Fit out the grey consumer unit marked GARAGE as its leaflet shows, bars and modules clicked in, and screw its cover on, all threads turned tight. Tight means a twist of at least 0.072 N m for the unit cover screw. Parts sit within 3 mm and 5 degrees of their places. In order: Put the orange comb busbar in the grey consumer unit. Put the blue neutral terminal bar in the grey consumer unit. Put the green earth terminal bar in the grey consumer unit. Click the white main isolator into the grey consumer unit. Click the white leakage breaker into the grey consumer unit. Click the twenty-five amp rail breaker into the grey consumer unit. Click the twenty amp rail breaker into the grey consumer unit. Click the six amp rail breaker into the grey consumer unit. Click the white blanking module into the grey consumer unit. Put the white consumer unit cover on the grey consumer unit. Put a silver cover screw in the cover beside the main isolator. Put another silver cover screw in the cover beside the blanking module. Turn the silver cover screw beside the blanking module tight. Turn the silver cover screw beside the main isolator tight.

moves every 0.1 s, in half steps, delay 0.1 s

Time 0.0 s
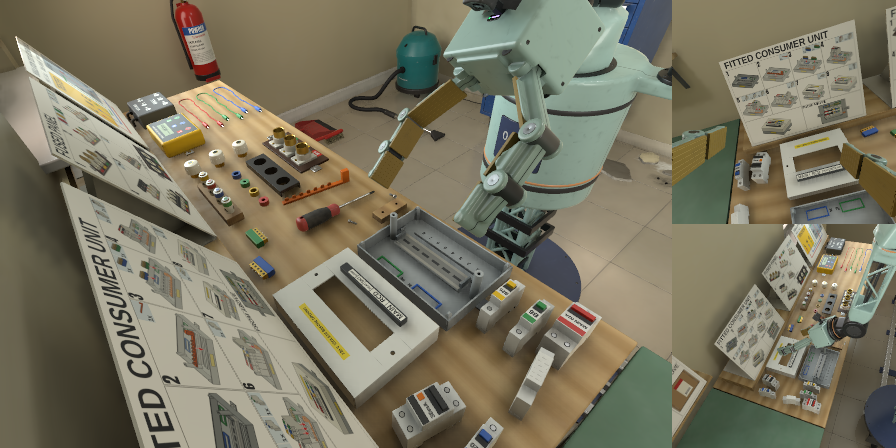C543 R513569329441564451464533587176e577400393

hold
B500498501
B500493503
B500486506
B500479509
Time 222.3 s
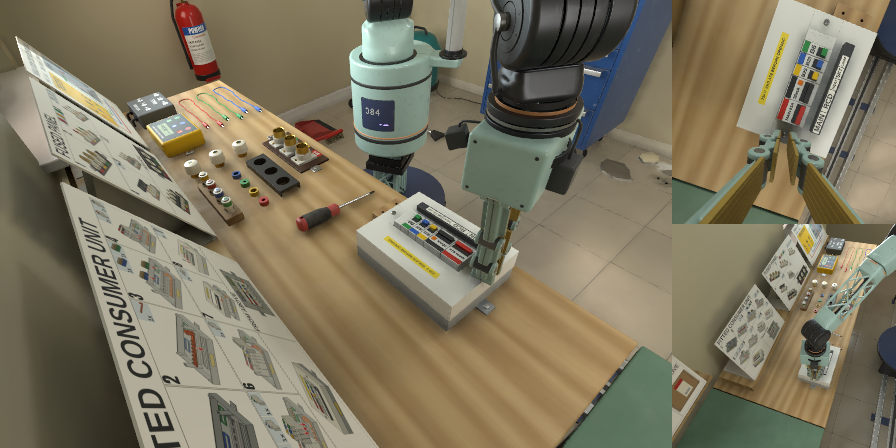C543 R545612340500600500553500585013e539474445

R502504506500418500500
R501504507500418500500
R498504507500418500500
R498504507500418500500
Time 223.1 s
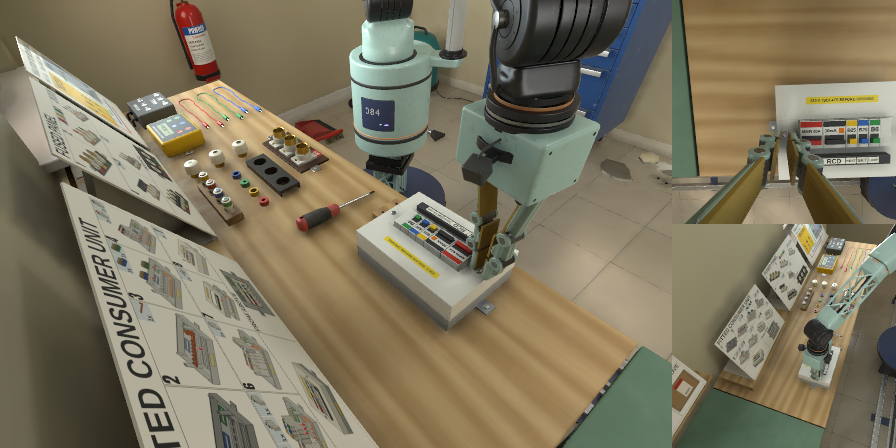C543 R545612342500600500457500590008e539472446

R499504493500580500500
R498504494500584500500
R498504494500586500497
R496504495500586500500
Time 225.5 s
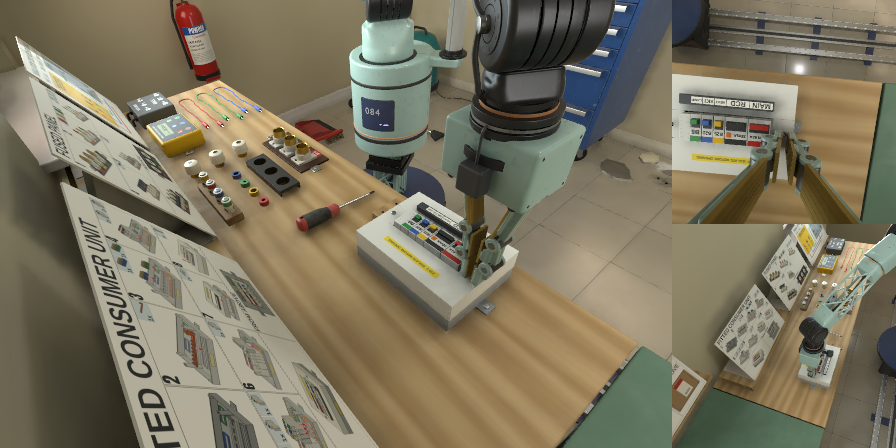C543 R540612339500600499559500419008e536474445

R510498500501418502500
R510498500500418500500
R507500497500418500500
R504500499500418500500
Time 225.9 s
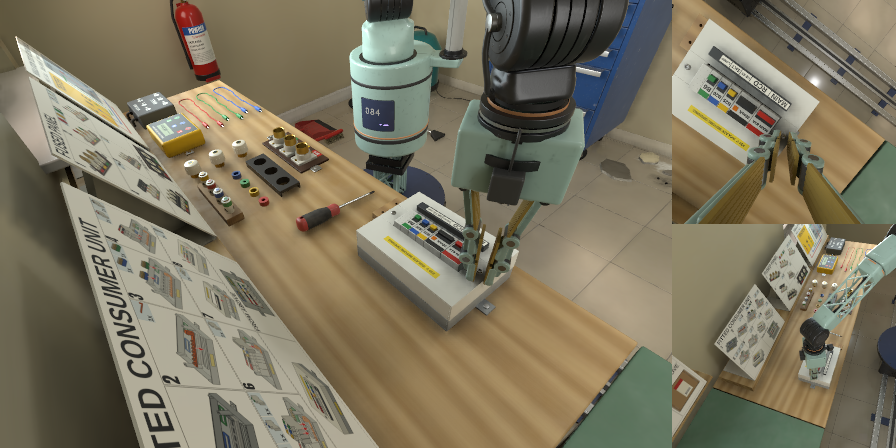C543 R542612339500600500596500473013e537475445

R507500499500418500500
R506500501500418500500
R506500501500418500500
R507500502500418500500
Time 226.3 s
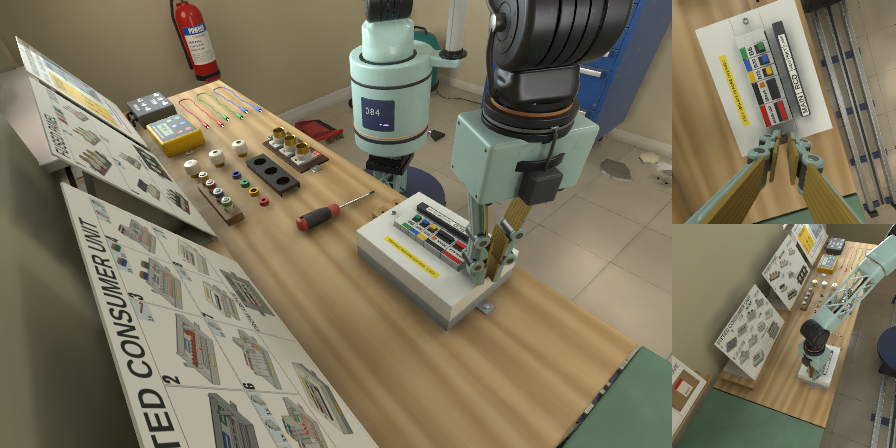C543 R544612339500600500594500534013e538475445

R505500503500420500500
R504500505500418500500
R504500505500418500500
R504500505500418500500
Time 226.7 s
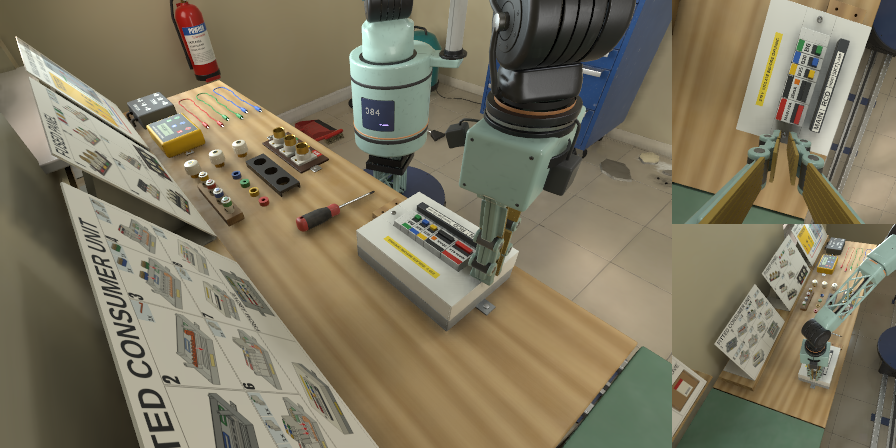C543 R545612340500600499557500582013e538474445

R504502505500420500500
R501500507500418500500
R501500507500418500500
R499500506501418502500
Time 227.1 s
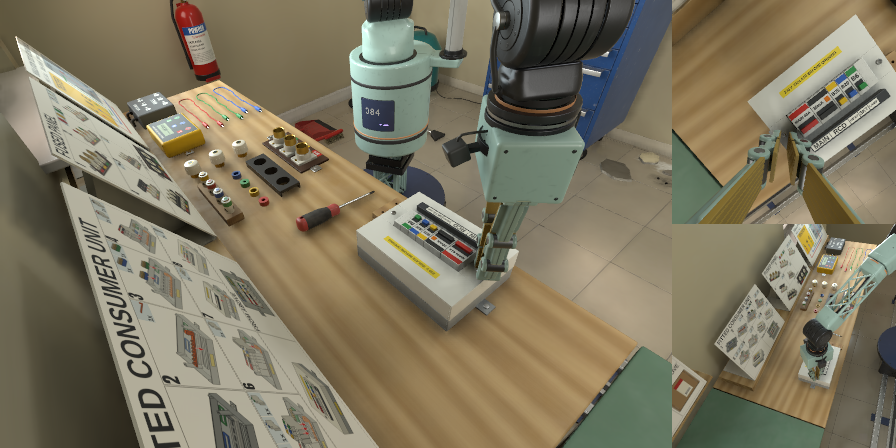C543 R545612341500600500508500600013e539473446

R499500506501418502500
R498500507500420500494
R498500504500468500500
R500500497500534500500
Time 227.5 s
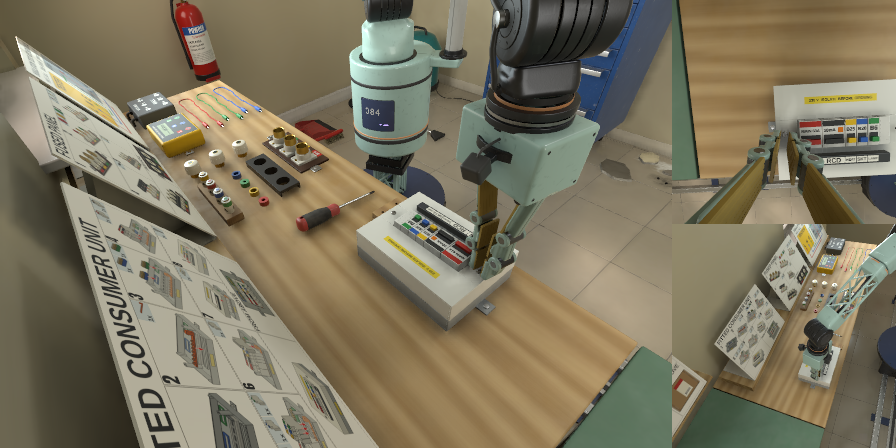C543 R545612342500600500454500589013e539472446

R502502493500572500500
R499500496500582500500
R499500496499584498500
R499500496500582500497
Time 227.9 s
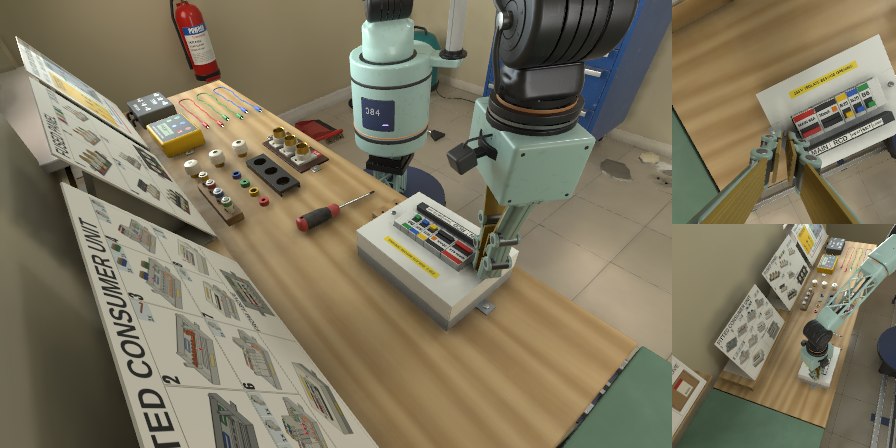C543 R545612341500600500501500600008e539473446

R496500495500582500500
R496500498500582500500
R496500498500584500500
R494500499500584500500
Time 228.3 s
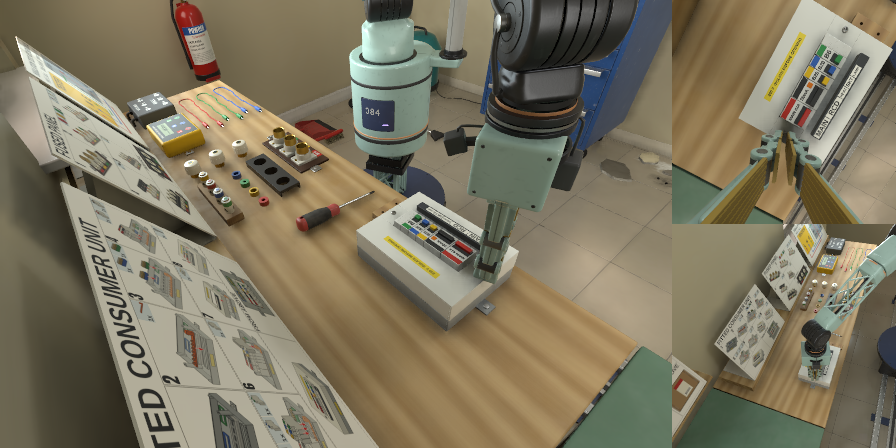C543 R545612339500600500565500576007e538475445

R494500499500582500500
R493500501500582500500
R494500502501582502500
R494500502501582502500
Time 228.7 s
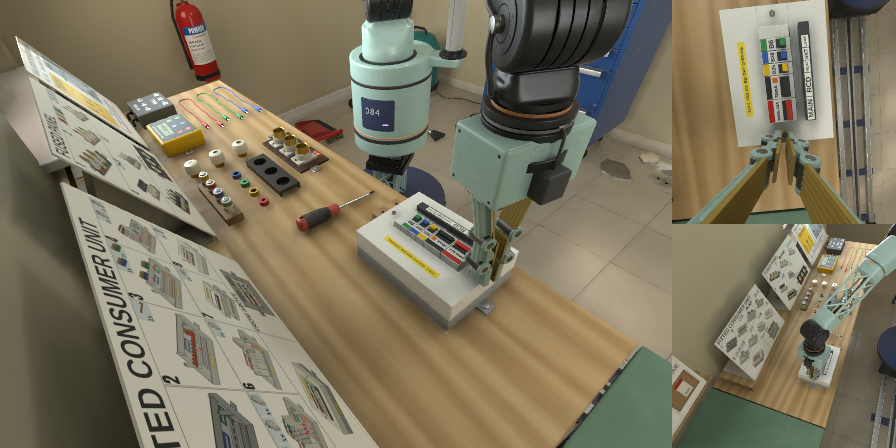C543 R543612338500600499597500525007e538475445

R494500505501582502500
R494500505502584499500
R495500507502584499500
R495500507501582502500
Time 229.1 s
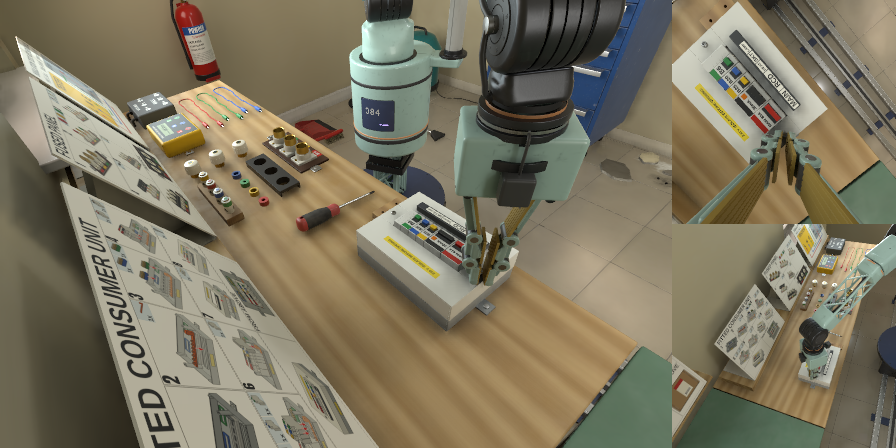C543 R542612338501600499593499465007e537475445

R496500508501582502500
R498500510503582500500
R501500507502552499506
R504500502503488500500
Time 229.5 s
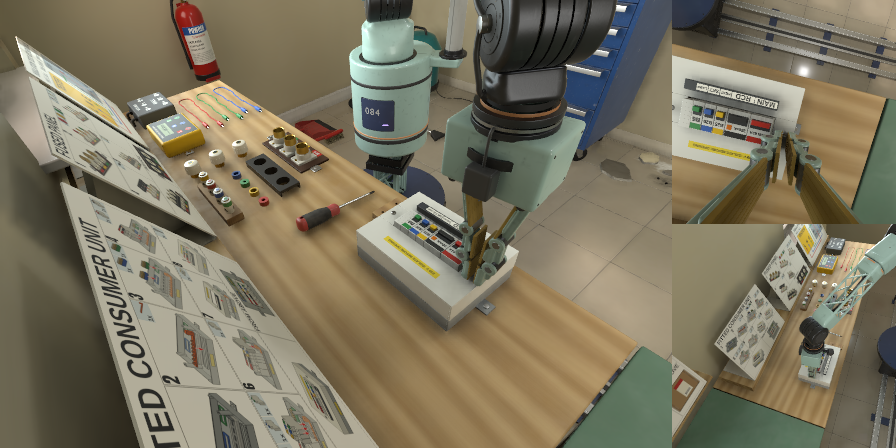C543 R541612339500600499564500423007e536474445

R506498498503436500500
R506502495501418502500
R506500498500418500500
R507500499500418500500
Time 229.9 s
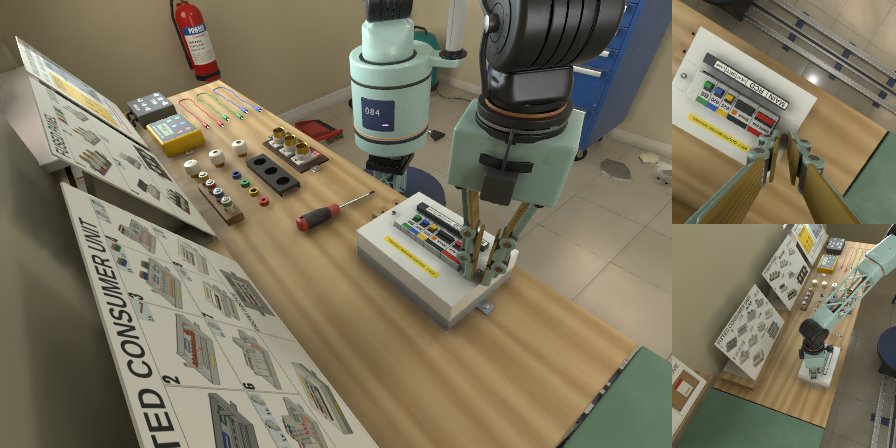C543 R542612339500600500591500458014e537475445

R506500498500418500500
R507500499500418500500
R506500501500418500500
R507500502500418500500
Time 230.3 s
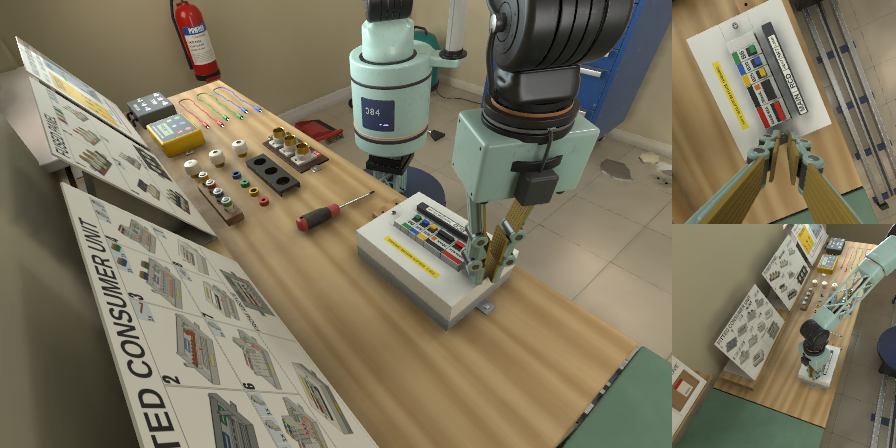C543 R543612339500600500598500518014e538475445

R505500503500418500500
R505500503500420500500
R504500505500420500500
R504500505500418500500
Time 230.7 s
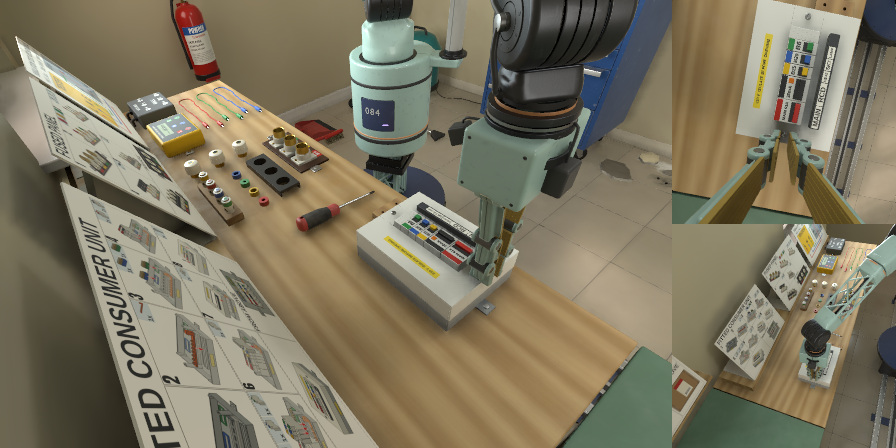C543 R545612339500600500565500576014e539474445

R504502505500418500500
R502500506500418500500
R499500506500418500500
R499500506500418500500
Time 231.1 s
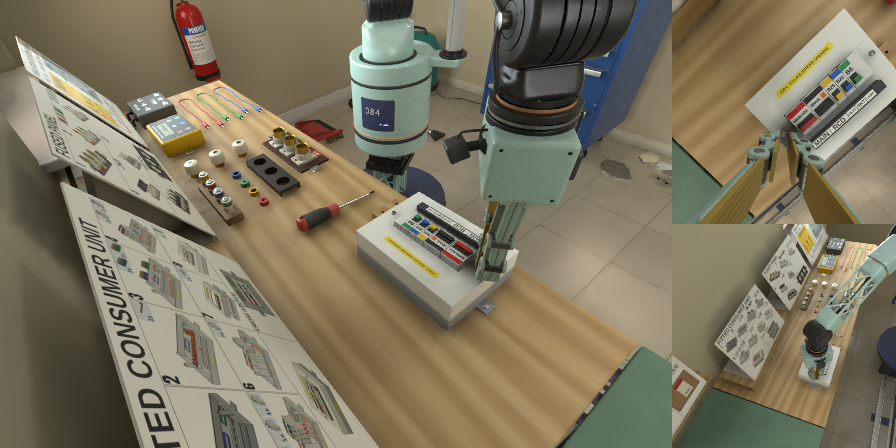C543 R545612341500600500509500600014e539473446

R499500506500418500500
R498500507500418500500
R498500507500428500487
R498500504500456500500
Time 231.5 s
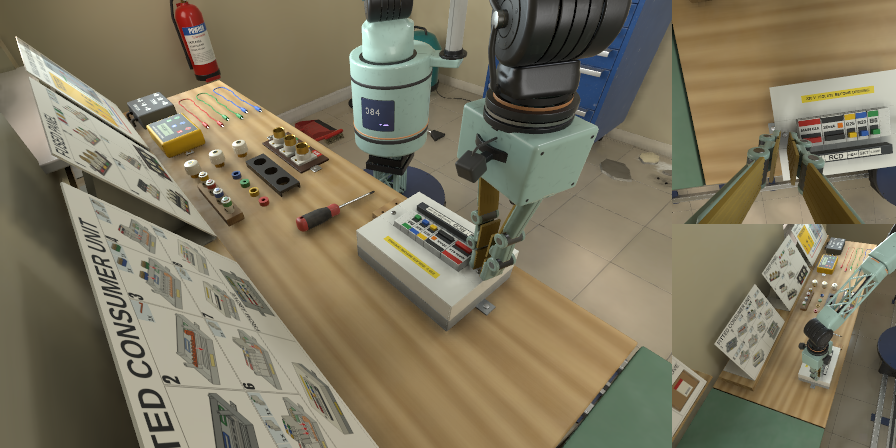C543 R545612342500600500452500588014e539472447

hold
hold
hold
hold
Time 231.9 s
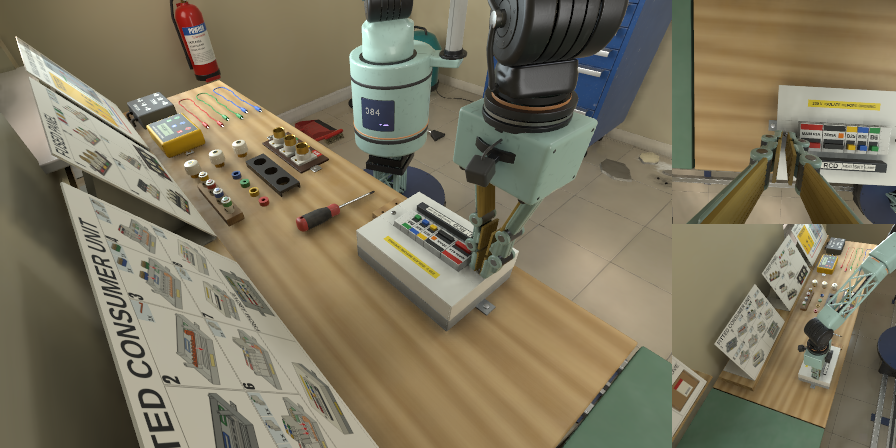C543 R545612342500600500446501584007e539472447

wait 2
R500500497500534500500
R501500494500568500500
R501502494500582500500
R499502496500584500500
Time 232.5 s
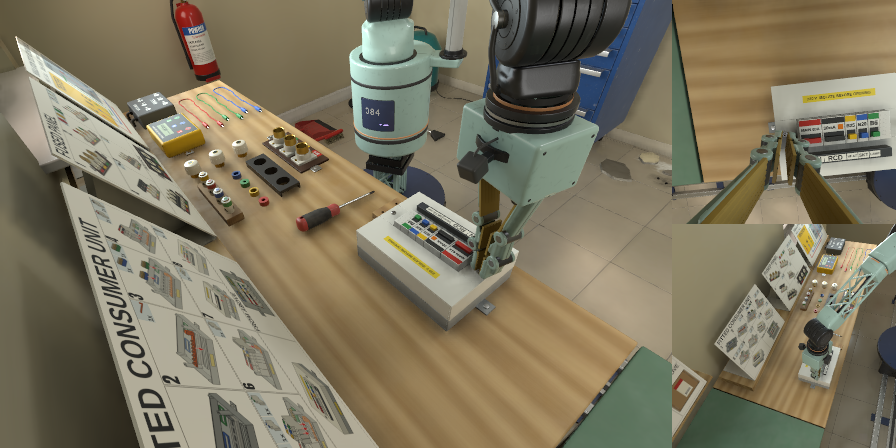C543 R545612341500600500468500595007e539473446

R499502496500584500500
R499502496500584500500
R497502497500584500500
R497502497500584500500
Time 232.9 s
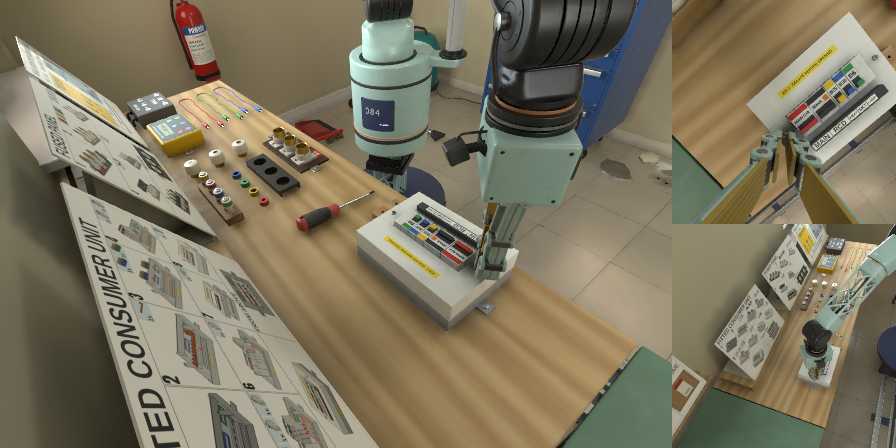C543 R545612340500600500536500593007e539474445

R497500497500584500500
R496500498500584500500
R496500498500584500500
R496500498500584500500
